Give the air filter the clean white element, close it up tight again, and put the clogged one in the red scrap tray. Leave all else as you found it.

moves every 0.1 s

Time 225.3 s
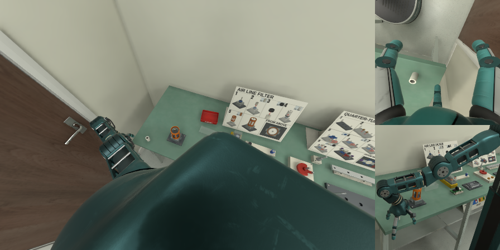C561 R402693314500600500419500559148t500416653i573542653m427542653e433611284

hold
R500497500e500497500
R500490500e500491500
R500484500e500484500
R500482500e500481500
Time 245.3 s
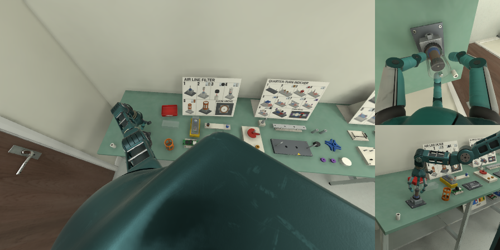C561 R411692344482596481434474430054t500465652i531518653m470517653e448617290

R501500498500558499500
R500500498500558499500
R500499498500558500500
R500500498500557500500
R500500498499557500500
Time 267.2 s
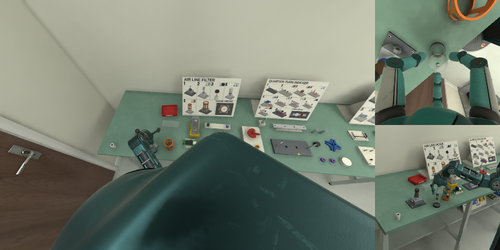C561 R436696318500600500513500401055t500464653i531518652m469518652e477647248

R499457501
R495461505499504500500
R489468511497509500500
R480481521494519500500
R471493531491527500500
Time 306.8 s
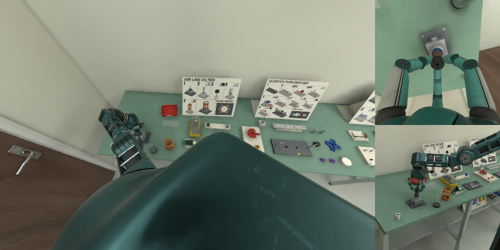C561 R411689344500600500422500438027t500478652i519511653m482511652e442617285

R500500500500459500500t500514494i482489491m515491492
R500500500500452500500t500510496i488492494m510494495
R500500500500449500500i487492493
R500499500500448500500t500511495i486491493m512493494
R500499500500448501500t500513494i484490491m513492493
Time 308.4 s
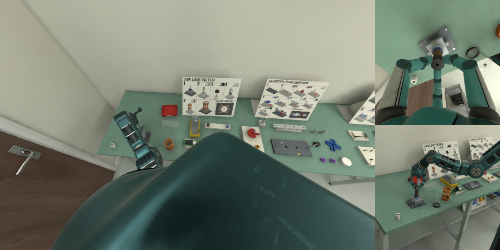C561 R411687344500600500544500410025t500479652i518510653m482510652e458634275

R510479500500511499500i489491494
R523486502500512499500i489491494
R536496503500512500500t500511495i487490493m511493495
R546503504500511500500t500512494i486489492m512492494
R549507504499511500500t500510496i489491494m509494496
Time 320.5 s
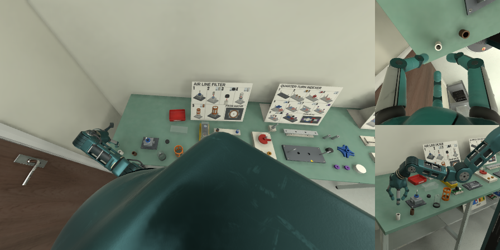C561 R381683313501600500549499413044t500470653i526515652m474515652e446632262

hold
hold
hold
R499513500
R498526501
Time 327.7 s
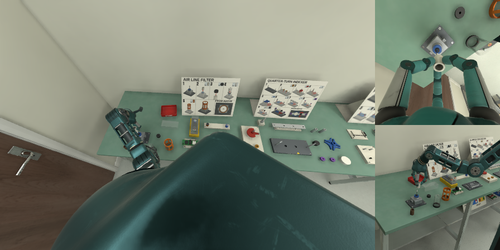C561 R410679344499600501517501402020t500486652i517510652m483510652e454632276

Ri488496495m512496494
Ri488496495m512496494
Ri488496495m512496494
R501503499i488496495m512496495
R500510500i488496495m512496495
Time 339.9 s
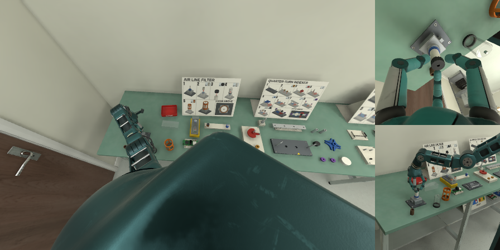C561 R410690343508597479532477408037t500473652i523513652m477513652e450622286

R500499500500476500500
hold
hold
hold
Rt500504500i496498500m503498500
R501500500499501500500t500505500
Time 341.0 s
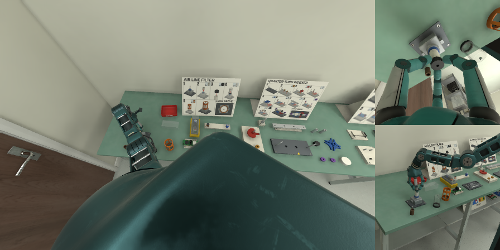C561 R411690343509597479538477411028t500477653i519511653m480511653e450622286

R501501500500546500500t500513495i486492492m514492493
R502500500500556500500t500513494i486492492
R502500499500557500500t500514494i485491492m515491493
R501500499500558499500m514491492
R501500499500558499500t500513494
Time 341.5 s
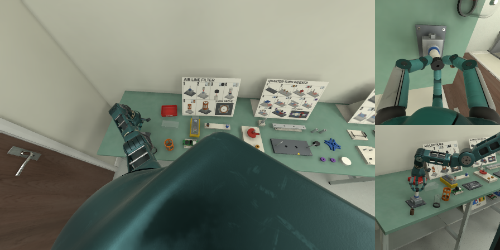C561 R411690343486597482441477423025t500479652i517510652m482511652e448620287

R501500499500558500500
R500499498500558500500
R500499498499558500500
R500500499499557500500
R500499499500557500500
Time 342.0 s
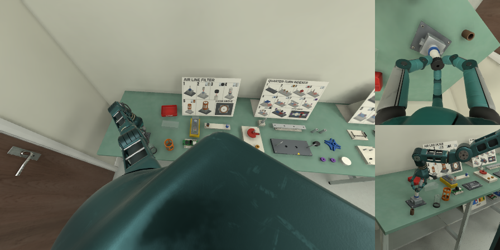C561 R411690343477597501403477503025t500479652i518510652m482510652e445614291

R499499499500558500500
R499500499500558500500
R499499499500558501500
R499499500500558501500
R499500500499558501500
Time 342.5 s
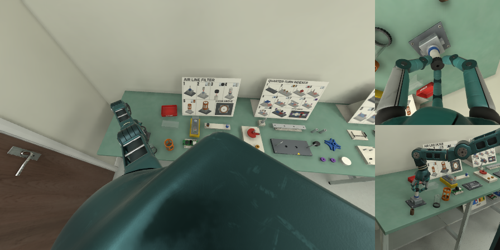C561 R411690342492597521465477591025t500479652i517510652m482511652e445610294

R499499500500558501500
R499500500500558500500
R499500501500557500500
R499500501500558500500
R499500501501558501500
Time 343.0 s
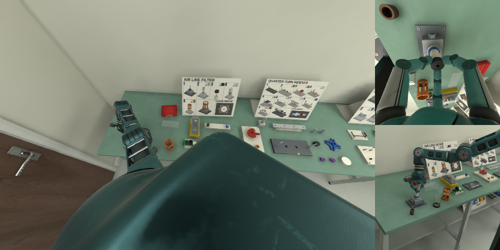C561 R411690343515597517562477575025t500479652i518510652m482511652e448614293

R500500502501558501500
R500499502501557500500i485490492m514491493
R500500502501558500500i485490492m514491493
R500500502501558500500i485490492m513491493
R501500501501558500500i485490492m514491493
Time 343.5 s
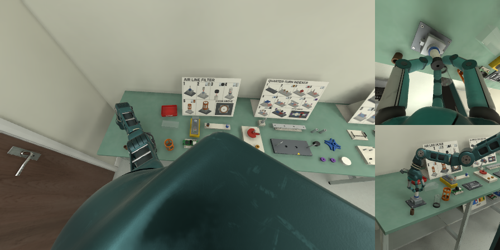C561 R411690343523597497597477493025t500479652i518510652m482511652e451620289

R501500501501558499500i485490492m514491493
R501500501501554499500i485490492m514491493
R501499501501534500500i485490492m513491493
Ri485490492m514491493
R500500500501502499500i485490492m513491493
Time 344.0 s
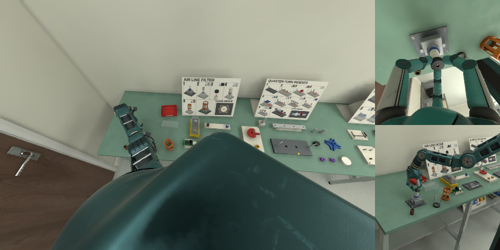C561 R410690343515597483568478430025t500479652i518510652m482511652e451622287

Ri485490492m514490493
Ri485490492m514490493
Rt500510496i489492494m510493495
Rt500503499i496497498m504497498
R500499500500499500500t500499500i501500500m499500500
R500500500500498500500t500499500m499501500
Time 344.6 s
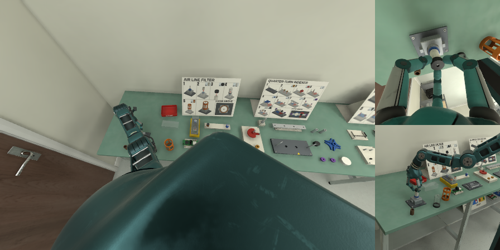C561 R410690343516597484569477431028t500477652i519511652m480511652e451622287

R500500500500493500500t500499500i501501500m498501500
R500500499500474499500t500498500i502501500m498501500
R500500498500454499500t500496500i503502500m497502500
R499500498500445500500m498501500
R500500499500443501500
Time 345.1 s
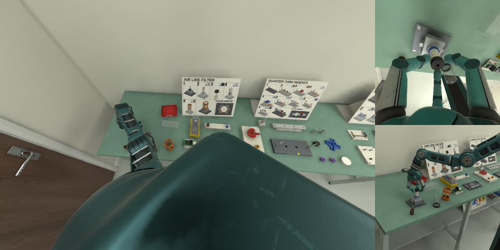C561 R411690343523597497597477488036t500473652i522513653m477513652e451621288

R500500499500442501500i501501500
R501500499500442500500m499500500
R501499499500442500500
R501499499499442500500
R501500499499442500500
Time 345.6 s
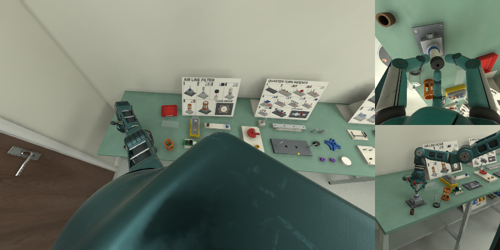C561 R411690343513597519557477579037t500473652i523513653m477513652e449616292

R501500500500442500500
R501500500500442500500
R501499499500443500500
R501499499500443499500
R501500500500442499500
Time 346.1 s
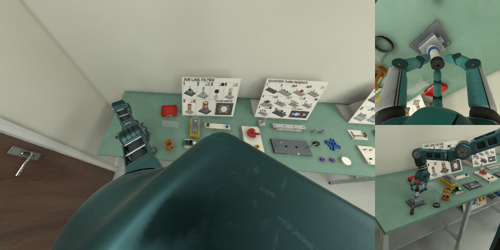C561 R411690343490597521459477588037t500473652i523513653m477513652e446611294

R501499501500442500500
R501500501500442500500
R501500501500442499500
R500500501500442499500
R499500501500442500500
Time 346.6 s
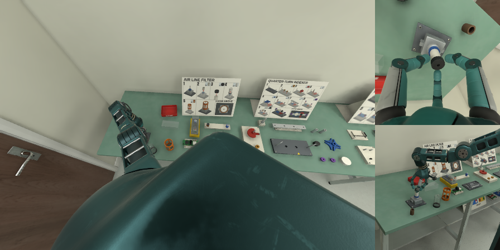C561 R411690343477597501403477507037t500473652i523513653m477513652e445612293

R499500501500443500500
R500500501501443500500
R499500501501442500500
R499500500500442500500
R499500500500443500500
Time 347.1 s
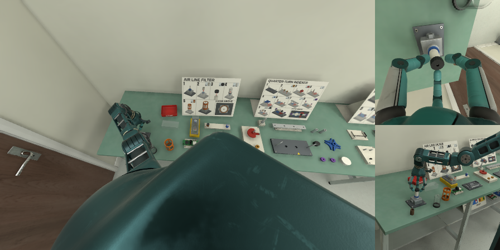C561 R411690343485597482438476425037t500473652i523513653m477513652e447618288

R499500501501443500500
R499501500501442500500
R499500500501442500500
R499500500500446500500
R499500501500466501500
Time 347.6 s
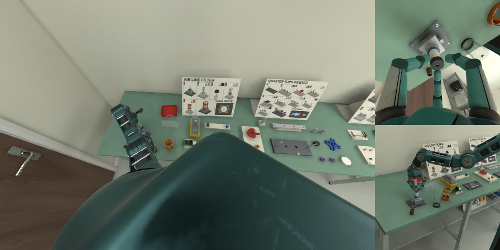C561 R410690343510597479539477411037t500473652i523513653m477513652e450622286

R500500501500487501500
hold
hold
R500500499500501500500t500503500i497498500m502499500
R500500499500502500500t500505500i495497500m504498500
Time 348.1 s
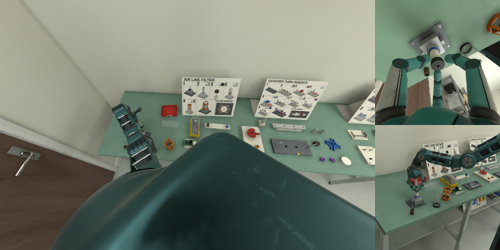C561 R411690343510597480543477413034t500475652i522513653m478513652e451622286

Rt500505500
R501500500500502500500t500505500i495497500m504498500
R501500500500502500500t500501500i499500500m504498500
R500500499500506500500t500501500i498499499m501500500
R501500499500525499500t500506497i492495496m507496497
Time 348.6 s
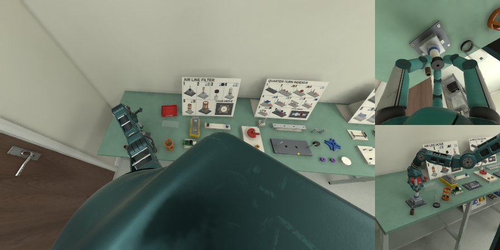C561 R411690343508597479534477409028t500477653i519511653m481511653e451623286

R502501500500546499500t500511495i487492493m511493494
R502500500500556500500t500512495i487492493m512493494
R502500499500558500500t500512495i486492493m513492493
R502500499500558500500t500513494i485491492m514491492
R501500499500558500500t500514494i484490492m515491492
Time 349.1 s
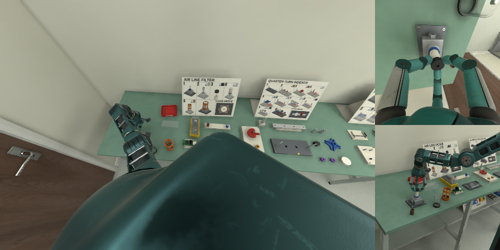C561 R411690343486597482441477423025t500479652i518510652m482511652e448620287

R501499498500557500500
R501499498500557500500
R500500498499558500500
R500499498499558500500
R500499498499557500500
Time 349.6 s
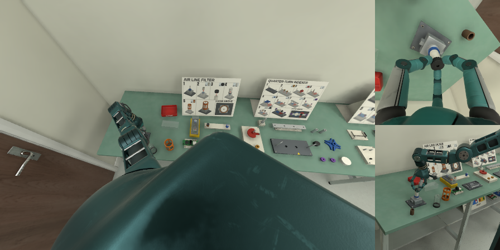C561 R411690343477597504404477514025t500479652i517510652m482511652e445614291

R499500499499558500500
R499499499500558500500
R499499499500558500500
R499500499500558500500
R499500500500558500500
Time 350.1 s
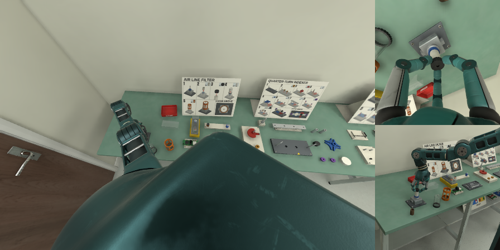C561 R411690343490597520456477587025t500479652i518510652m482511652e445610295

R499499500500557501500
R499499500500557501500
R499500501500558501500
R499500501500558500500
R499499501500558500500
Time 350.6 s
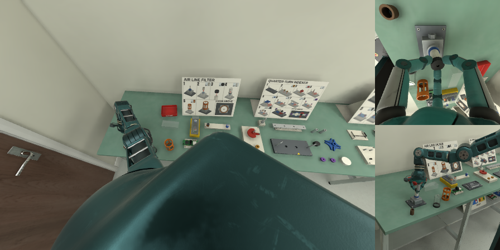C561 R411690343515597517562477575025t500479652i518510652m482510652e448614293

R500500501501558500500
R500500502501558500500
R500500502501558500500
R501500501501557500500
R501500501501557500500
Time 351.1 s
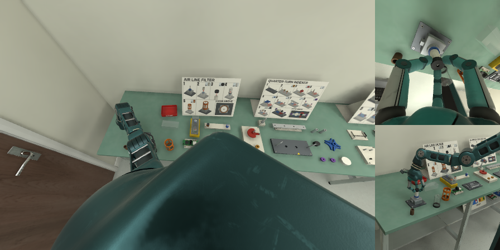C561 R411690343523597498597477494025t500479652i518510652m482510652e451620289

R501500501501558500500
R501500501501554500500
R501500501501535499500
hold
R500499500501502499500
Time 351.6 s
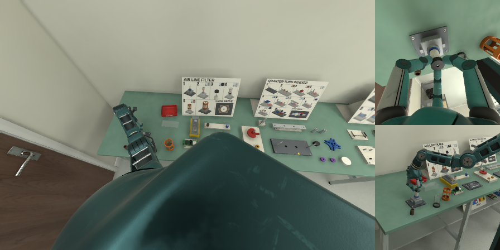C561 R410690343516597484568477430025t500479652i518510652m482510652e451622287

Ri484490491m515490492
hold
Rt500510496i488492494m511493494
R500500500500499500500t500503499i496497498m504497498
Rt500499500i501500500m499500500
R500500500499498500500t500499500
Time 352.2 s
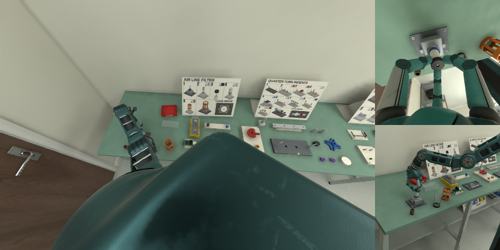C561 R410690343516598484568478431027t500478652i519511653m481511652e451623286

R500500499499493500500t500498500i501501500m499501500
R500500499500474499500t500498500i502501500m498501500
R500500498500455499500t500496500i503502500m497502500
R500500498500445500500
R500500499500442501500i503501500
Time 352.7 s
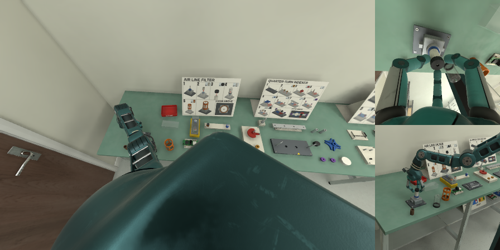C561 R411690343523597495595477478035t500473653i522513653m478513652e451622288

R500500499500442501500
R500499499500442500500
R501500499499442500500m499501500
R500500499499442500500
R501500499500442500500
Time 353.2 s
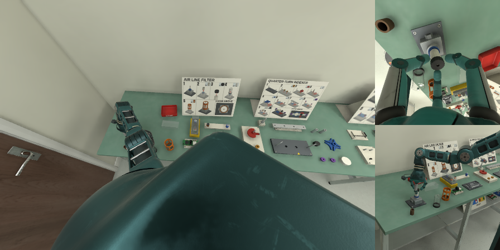C561 R411691343517597515572477565037t500473653i523514653m477513652e449616292

R501499499500442500500
R502499500500443500500
R501499500500443499500
R501500500500442499500
R501500500499442499500
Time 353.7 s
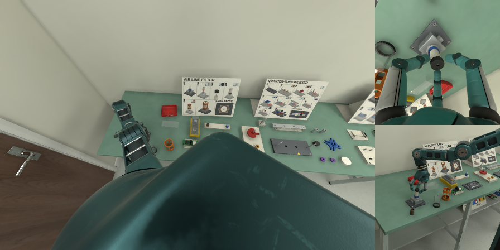C561 R411690343492597522469477592038t500473653i524514653m476514652e446611295

R501500501499442500500
R501499501500442500500
R501499500500443500500
R500500500500442500500
R499500501501442500500
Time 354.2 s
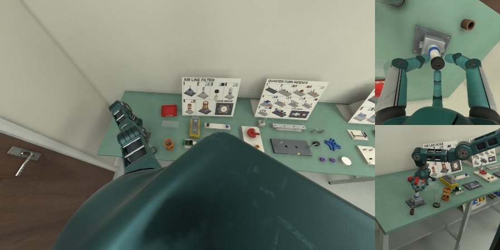C561 R411690343478597506407477528038t500473653i524514653m476514652e445612293

R499500501501442499500
R499501501501443499500
R499501501500443500500
R499500501500442500500
R499500501500442500500
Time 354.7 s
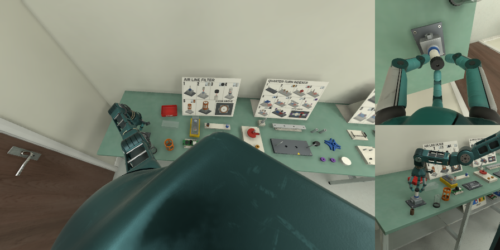C561 R411690343486597482438477425038t500473653i524514653m476514652e447618288

R499500500501442500500
R499500500500443500500
R499500500500443501500
R499500500500446501500
R500500500501465500500
